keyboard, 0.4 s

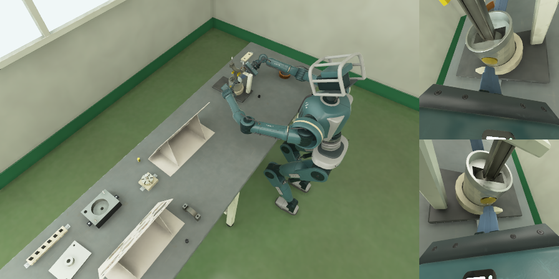R 217 1342 1531, -72 60 -34, -68 -54 50, 0. L 128 1343 1412, 12 60 79, 67 54 -51, 0. Base. Camera 1409, -1 81 59, 100 1 0

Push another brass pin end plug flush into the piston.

R> a6 f1 s8 L> d6 w10
